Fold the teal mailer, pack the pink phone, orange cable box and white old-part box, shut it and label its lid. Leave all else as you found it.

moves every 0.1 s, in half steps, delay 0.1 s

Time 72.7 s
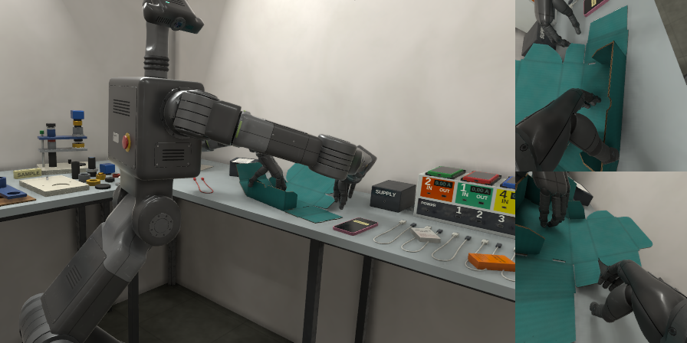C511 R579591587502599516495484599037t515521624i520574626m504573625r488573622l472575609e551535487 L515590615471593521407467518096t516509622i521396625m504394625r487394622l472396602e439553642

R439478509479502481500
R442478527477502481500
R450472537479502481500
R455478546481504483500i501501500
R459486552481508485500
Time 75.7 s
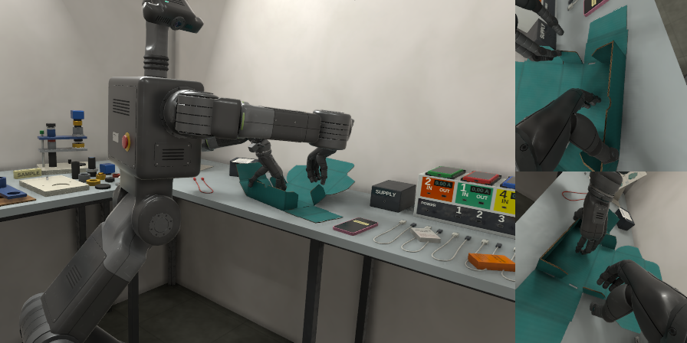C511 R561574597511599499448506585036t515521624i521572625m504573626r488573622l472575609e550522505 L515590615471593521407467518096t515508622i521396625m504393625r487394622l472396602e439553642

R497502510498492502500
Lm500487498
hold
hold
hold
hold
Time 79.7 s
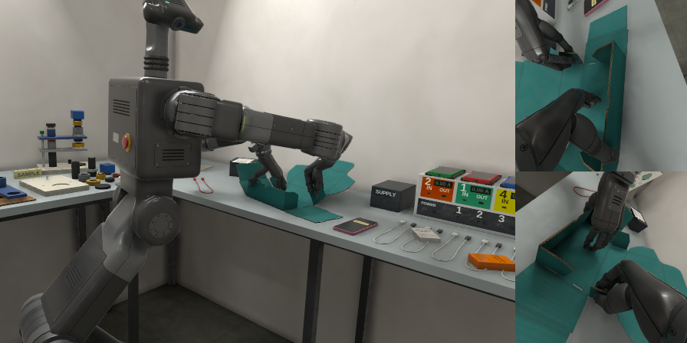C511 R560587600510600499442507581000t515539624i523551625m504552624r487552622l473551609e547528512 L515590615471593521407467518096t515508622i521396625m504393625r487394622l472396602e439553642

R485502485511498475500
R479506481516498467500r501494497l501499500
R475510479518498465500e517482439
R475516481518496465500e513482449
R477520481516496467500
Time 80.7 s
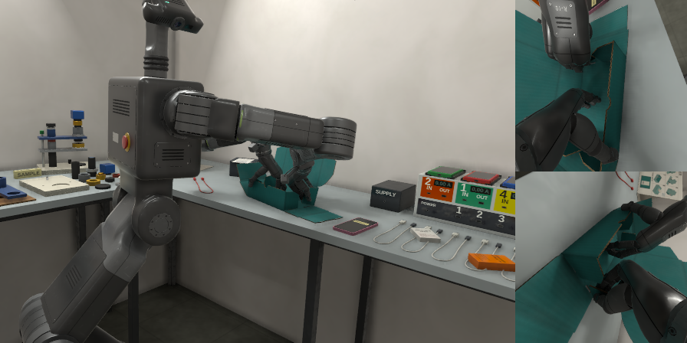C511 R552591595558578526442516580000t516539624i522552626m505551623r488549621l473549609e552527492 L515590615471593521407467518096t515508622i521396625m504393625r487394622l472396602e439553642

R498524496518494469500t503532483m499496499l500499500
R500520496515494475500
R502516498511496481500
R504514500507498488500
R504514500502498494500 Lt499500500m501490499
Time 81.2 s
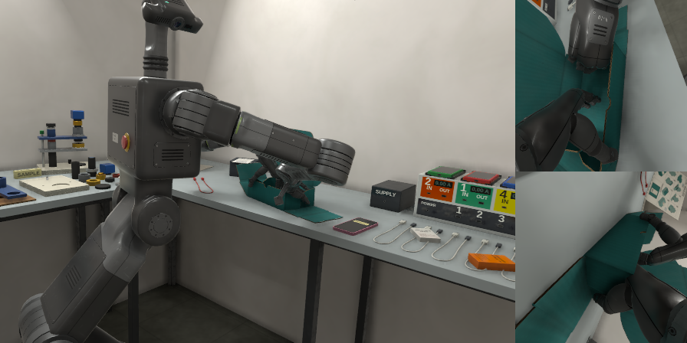C511 R551594594573556539443518580000t516539624i522552626m504551624r488549621l473548609e550540485 L515590615471593521407467518096t514508622i521396625m503393625r487394622l472396602e439553642

hold
R506516498500500496500t503532484i497478489 Lm502490499
Lt499499500
hold
Lt499499500m501491499
hold
R504516498504498492500 Lm501491499
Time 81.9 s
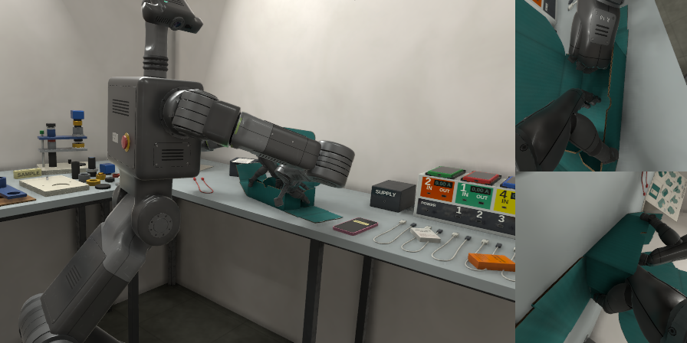C511 R551593594573555540442518580000t516540624i522552626m503551624r488549621l473548609e550541485 L515590615471593521407467518096t515508622i521396625m504393625r487394622l472396602e439553642

R504518498507498488500
R504518496507498488500
R504520496505498488500t504532483i498480490m501494497r500498499 Lm501492499
R504522496
hold
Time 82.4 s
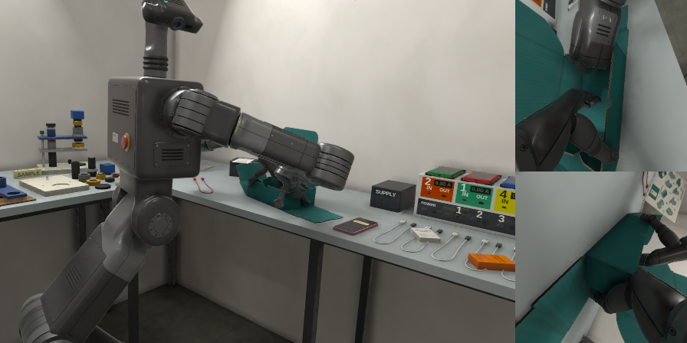C511 R551593595574552542442518580000t516540624i522552626m503551624r488549621l473548609e549542484 L515590615471593521407467518096t516508622i521396625m504392625r487394622l472396602e439553642

hold
hold
Lm501493499
hold
Lm501493500
hold
Lm501494500
Lm501494500
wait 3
L494508500498502508500t499491503i500504501m500503501r500504500l500503502
L490494495498502504500t499492503i500510501m500510501r500510500l500507504
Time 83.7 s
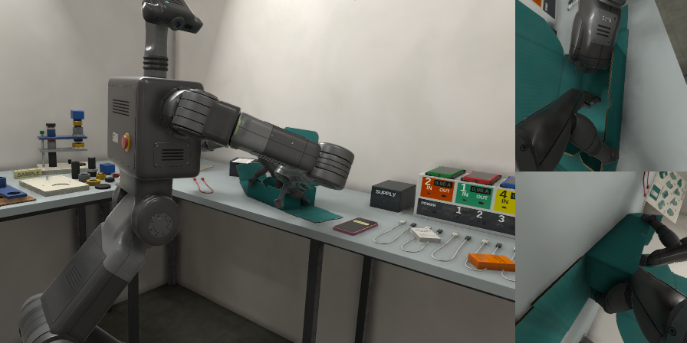C511 R551593595574552542442519579000t516540623i520553626m504551624r488548620l473548609e549542484 L515590615471593521407467518096t516508622i521396625m504393625r487394622l472396602e439553642

L484486491497502490500t499494502i500510500m501514500r500511500l500509504
L481472487495500478500t500499501i500507499r500511500l500509504
L482440495495500482500t500502500i500507499m500510500r500511500l500508503e469482522
L490408507496502492500i500511500m500512500r500511500l500509502
L492396530500510494500t500502499i500512500m500512500r500511500l500512501
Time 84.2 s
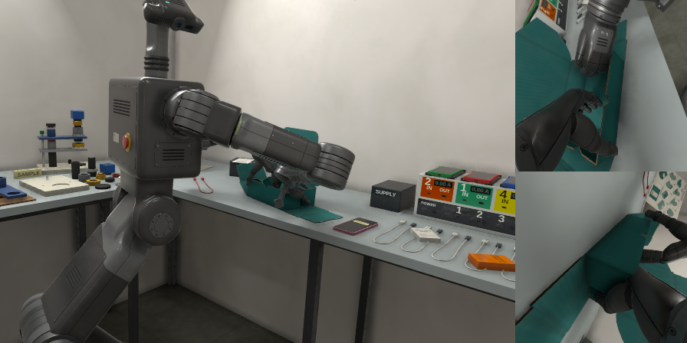C511 R551593595574552542442519579000t516540623i520553626m504551624r488548620l473548609e549542484 L512584613481596519405477519080t515503625i521409625m504407625r487409622l472408608e432552645

L485406547501518490500i500512500m500512500r500512500l500514500
L478426565501526484500i500511500m500512500r500511500l500510500
L474440577501530482500t500501500i500505500m500505500r500505500
L469456586503532480500i500504500m500505500r500504500
L467470590503534480500t500490501i500504499m500501499l500501500
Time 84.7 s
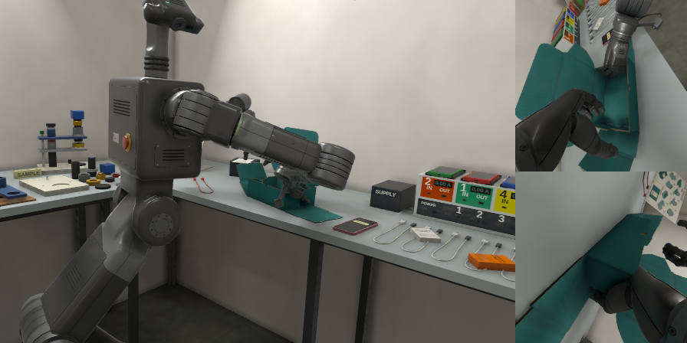C511 R551593595574552542442519579000t516540623i520553626m504551624r488548620l473548609e549542484 L509564625494598521407487533065t515505624i521426626m504424625r487425622l472424609e422542652

L465490594503534478500t501475501i500510498m500505499
L465508594503534480500t500496500i500499500m500502500
L463526592503532480500t500499499i500497501
L465536588503532478500t499499499
L465544586503534478500t500490499
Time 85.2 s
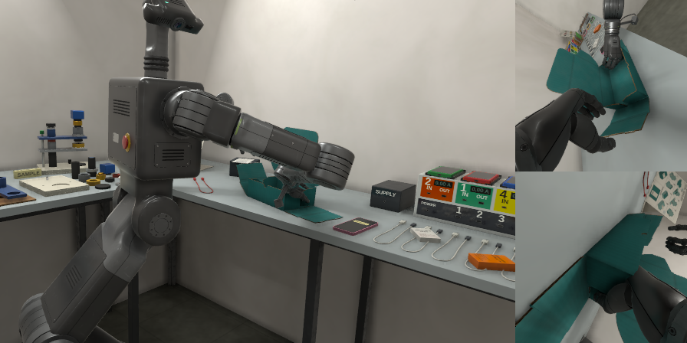C511 R551593595574552542442519579000t516540623i520553626m504551624r488548620l473548609e549542484 L500560649518596521420502560047t515492625i521431625m504428625r487428622l472425609e400540653

L465544584503534480500t500487500
L472536565503526484500i500503499m500502499
L484524543503518490500t501481497i500510498m500505499
L493514524502510494500t500496500i500499500m500499500
L497506512502506498500m500498501
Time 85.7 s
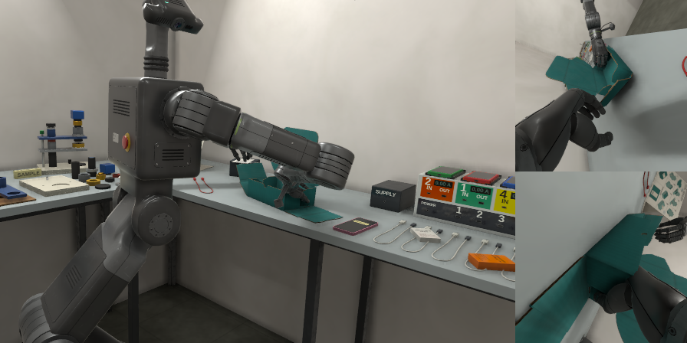C511 R551593595574552542442519579000t516540623i520553626m504551624r488548620l473548609e549542484 L492570670540590515440514579032t515478624i521432625m504430624r487428622l472425609e394543651

L500502504
hold
hold
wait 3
L504498496
hold
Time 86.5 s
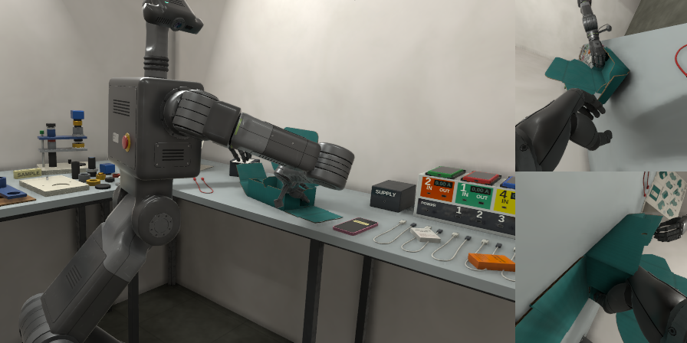C511 R551593595574552542442519579000t516540623i520553626m504551624r488548620l473548609e549542484 L491571671542590514443514581035t515478624i521428625m504428625r487428622l472425609e394544651

hold
hold
L502538498
L504570496
L513556481e498516492
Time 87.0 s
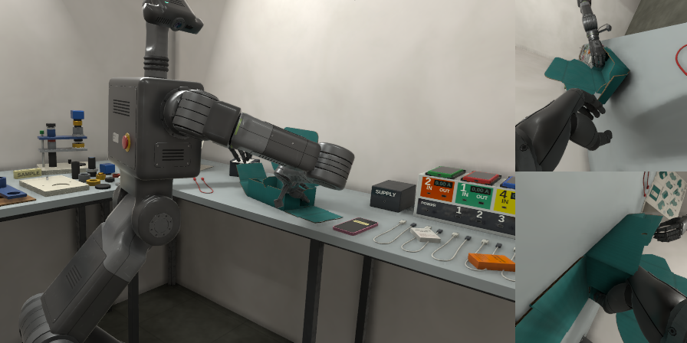C511 R551593595574552542442519579000t516540623i520553626m504551624r488548620l473548609e549542484 L491573671542590514443514581035t515478624i521428625m504428625r487428622l472425609e394545651

L526512463
L535476452
L537458450
L539452448
L539460446
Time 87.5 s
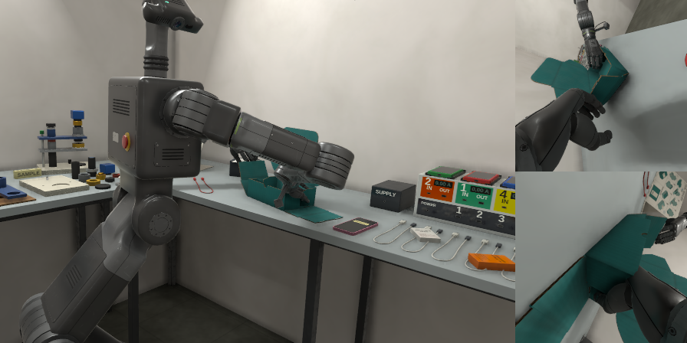C511 R551593595574552542442519579000t516540623i520553626m504551624r488548620l473548609e549542484 L497576662542590514443514581035t515478624i521428625m504428625r487428622l472425609e396547650

L541470442
L543476440
L546486438
L546494438m500499500
L543506440
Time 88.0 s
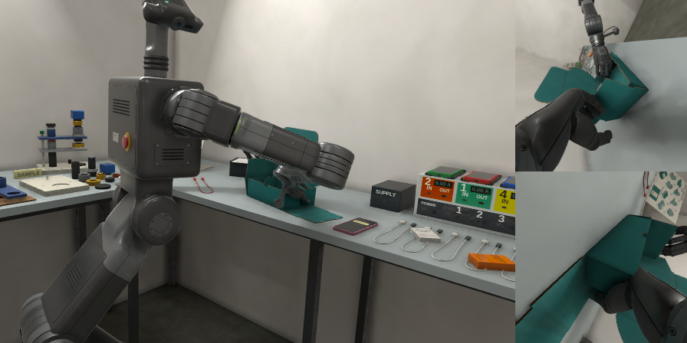C511 R551593595574552542442519579000t516540623i520553626m504551624r488548620l473548609e549542484 L507569649541590514442514581034t515478624i521428625m504429625r487428622l472425609e404547651

L541512446
L533520456
L526526463e516512495
L515536477
L509542488504500500500i501494501
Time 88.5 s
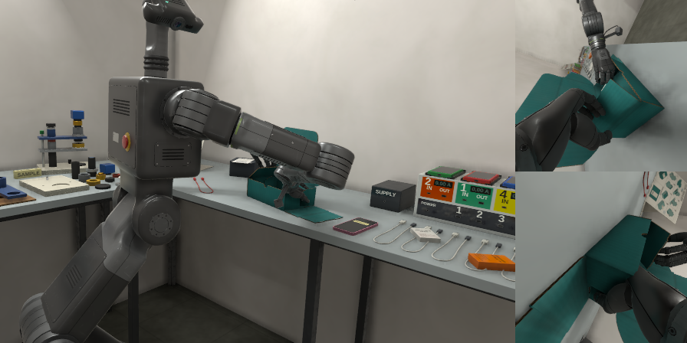C511 R551593595574552542442519579000t516540623i520553626m504551624r488548620l473548609e549542484 L517573635541590515442514581033t515478624i521433624m504428625r487428622l472425609e412551649

L506544492512500501500i501493501
L508542492522500501500i501494501
L506540494530500500500
L504538496534500496500
L504538500534500494500
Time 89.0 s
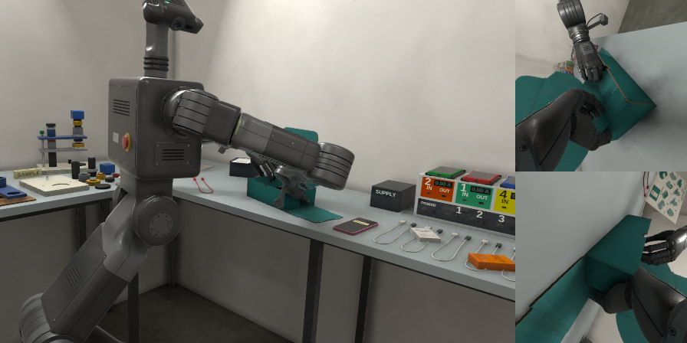C511 R551593595574552542442519579000t516540623i520553626m504551624r488548620l473548609e549542484 L518583634542587527442503582037t515479625i521425626m504428625r487428622l472425609e412554648

L506540506532502496500i500501500
L506536508526502497500i500502500
L501530510518500499500i500503500
L500518508510500501500
L500508506506500502500i500503500
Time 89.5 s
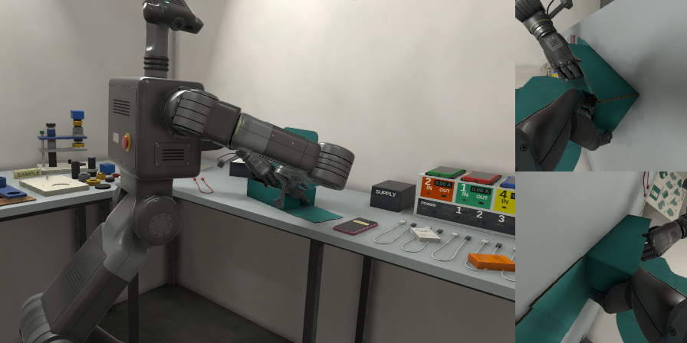C511 R551593595574552542442519579000t516540623i520553626m504551624r488548620l473548609e549542484 L519591635545576546443485581037t515478624i521425626m504428625r487428622l472425609e411557646

Li500503500
Li500503500
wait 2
L500498502500500498500t500495500m500505500r500506500l500505500
L500498502500500496500
L500498502500502494500t500495500m500505500r500506500l500505500
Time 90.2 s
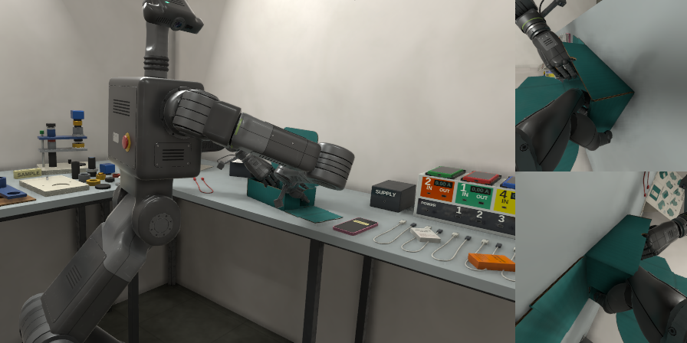C511 R551593595574552542442519579000t516540623i520553626m504551624r488548620l473548609e549542484 L519592636545575548443483580036t515478624i521427626m504428625r487428622l472426609e410557646

L500498502500502494500t500495500i500502499m500505500r500506500l500505500
L500496502494500494500t500496500m500501500r500506500l500505500
L500496504488500491500t500496500r500506500l500505500
L500496506485500489500t500496500i500501500m500500499r500506499l500505500
L498498504485500487500t500496500r500502499l501505500
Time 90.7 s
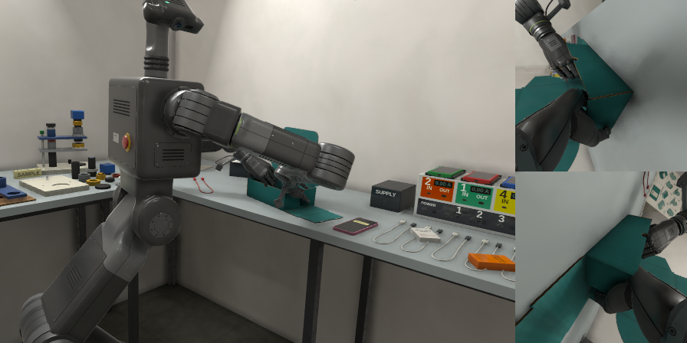C511 R551593595574552542442519579000t516540623i520553626m504551624r488548620l473548609e549542484 L519592637550574545443489581026t515470625i521427625m504432626r487439622l472435609e407557646

L500498504487500489500t499500500r500499499l500503500
L500498504486500491500t501488496i500507499m500505499r500497499l500495500
L500498502486498491500t502476490i499514497m500509497
L502498502487498489500t504468485i499518495m500511496r501500499
Lm500511496r501505498
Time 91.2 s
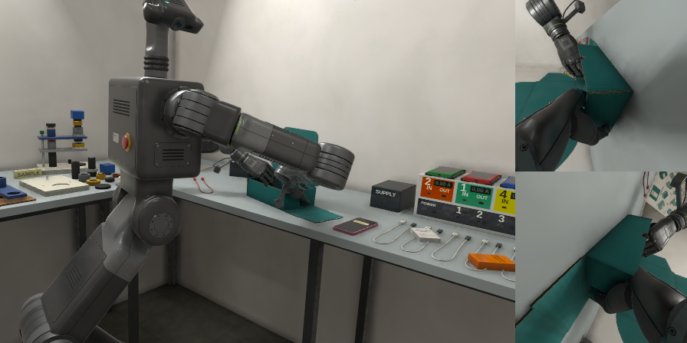C511 R551593595574552542442519579000t516540623i520553626m504551624r488548620l473548609e549542484 L518592637556575536443503582020t515466624i521429625m504432625r487436622l472436609e403557646

L502498498496500498500m500512496r501508497l500501500
L502498496498500498500t505472487
L502498496
Li500510497
L504498494498500500500i500508498m501507497
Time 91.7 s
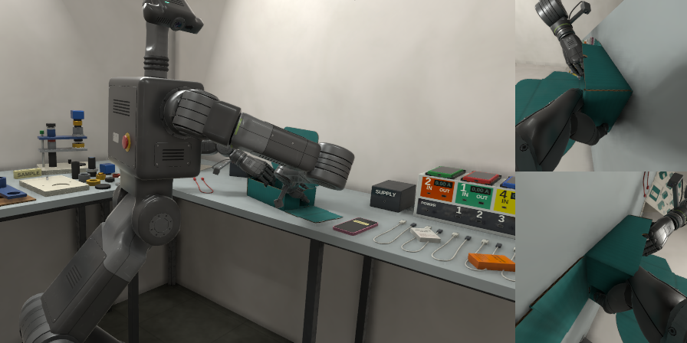C511 R551593595574552542442519579000t516540623i520553626m504551624r488548620l473548609e549542484 L518592638559574533442510581011t515462623i521436624m504436624r488437621l472434609e401558645

hold
hold
hold
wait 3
L502498498500500500500
hold
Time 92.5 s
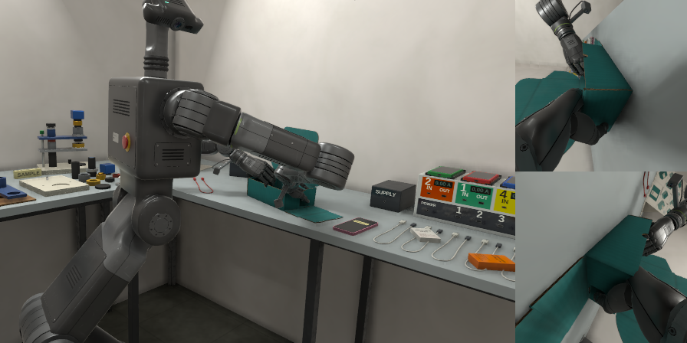C511 R551593595574552542442519579000t516541623i520553626m504551624r488548620l473548609e549542484 L518592638559574533442510581009t515461622i521437624m504437624r488437620l472434609e401558645

Lt505473487i499509497m500509497l501502500
hold
Lt504476489i499508497m500508497
L504498492t502490496i500501499m500502499r500502500l499500500
L505498490t500502500i501497501m500498500r500499500l499499500
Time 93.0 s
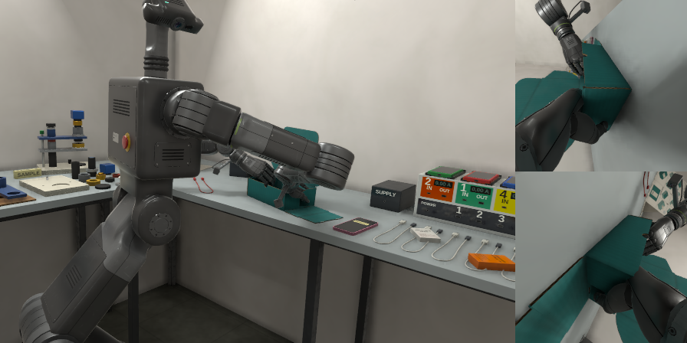C511 R551593595574552542442519579000t516541623i520553626m504551624r488548620l473548609e549542484 L518592639559574533443510581004t515459622i520440623m504439624r488438620l473435609e401557645

L505498488502500504500t500502500i501496501m500497500r500498500l500498500
L505500490509500511500t500502500i500496501m500496500r500497500l500497500
L505502490517500517500t501501499i500496500m500496500r500497500l500497500
L507502488523500521500t501502499i500496500m500496500r500496500l500496500
L507500490523500521500t501509501i500494501m500496501r500496501l500495500
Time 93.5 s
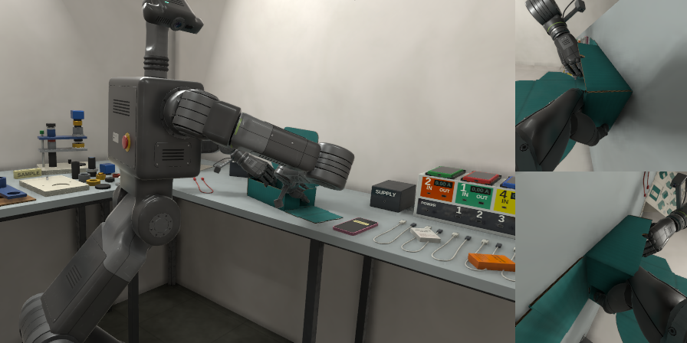C511 R551593595574552542442519579000t516541623i520553626m504551624r488548620l473548609e549542484 L518592637554575538442501582015t514465623i521435624m504435624r488435621l472432609e404557646

L504500494517500517500t501511501r500496501
L502500498510500509500t501511501i500498501m500498501
L502500500506500504500t500505501
L502498498t500500501
hold
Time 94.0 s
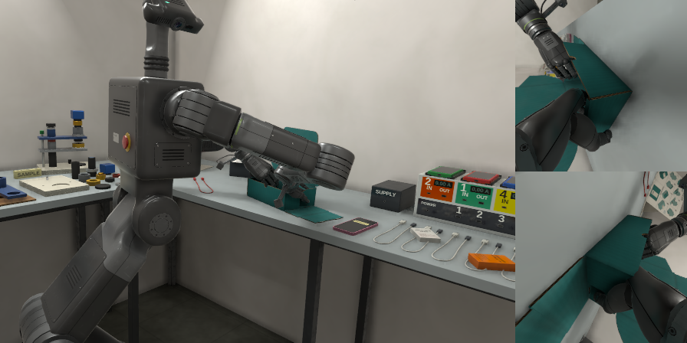C511 R551593595574552542442519579000t516541623i520553626m504551624r488548620l473548609e549542484 L519592637546575547443484581032t516477624i521430625m504431625r488430621l472428609e410557646

hold
hold
L502500500t499498500m500501501r500501500l500501500
L502500500500500498500t499494500i500503501m500504501r500505500l500505500
L502500502500500496500m500505500
L502498502500500494500t500495500i500504500m500506499r500505500l500505500
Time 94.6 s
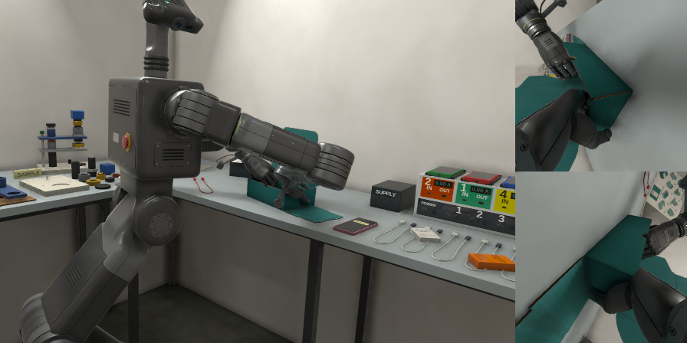C511 R551593595574552542442519579000t516541623i520553626m504551624r488548620l473548609e549542484 L519592637546575548443483580028t515474625i521431625m504432626r488431621l472429609e410557646

L500498502494500492500t500495500i500507500m500506500r500505500l500505500
L500498502488500491500t500495500m500505500r500505500l500505500
L500498504487500489500t500495500i500506500m500505500r500505500l500506500
L500498502485500489500t500495500i500507500m500506500r500505500l500506500
L500498502485500489500t500497500i500506500m500505500r500505500l500506500
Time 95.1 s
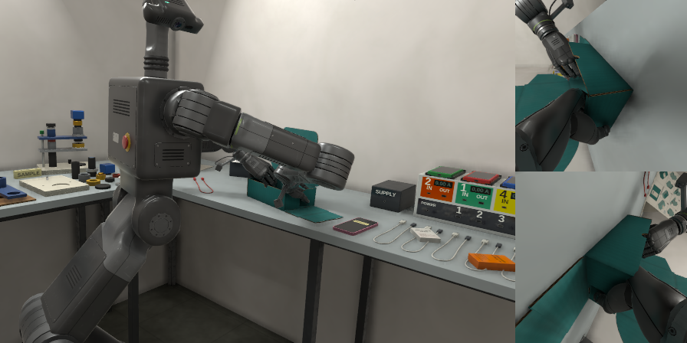C511 R551593595574552542442519579000t516541623i520553626m504551624r488548620l473548609e549542484 L519592637551574543442493581011t515466625i521439626m504440626r488440622l472437609e406557646

L500498502486500491500t500500499i500507500m500506500r500505500l500506500
L500500500488500491500t501492497i500505498m500503498r500507500l500506500
L502500502488500491500t502478492i499510496m500505497r500503499l501503500
Lt504466485i499514493m500507495r501505498l501503499
L502500504496498498500t505463482i499515493m500508496r501507497l501504499
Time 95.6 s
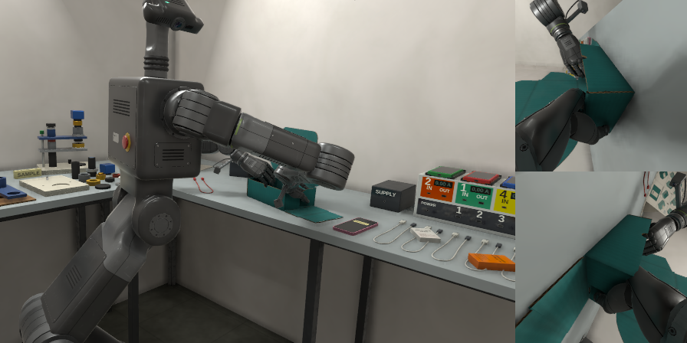C511 R551593595574552542442519579000t516541623i520553626m504551624r488548620l473548609e549542484 L518592637557574535442506581006t515466625i521446626m504445626r487445623l472444610e402557646

L502500502t505464482m501509496r501507497l501505498
hold
L502500502498500498500
L502500502496500498500
hold
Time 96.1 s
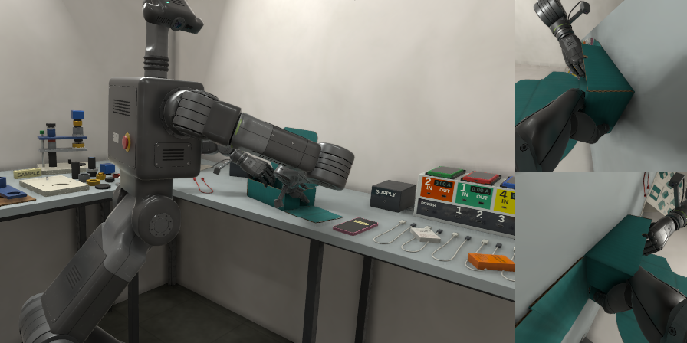C511 R551593595574552542442519579000t516541623i520553626m504551624r488548620l473548609e549542484 L518592637559574533443509582003t515464624i523446625m505445625r487444622l472443610e402557646

hold
L500504500512496495500t505467485i497514494m500508496
L500510498527496489500t504470487i497512495m500507497
L498514498525498491500t504473489i498511495m500506497r501506497
L498518500516498497500t503475490i499510496l502504499
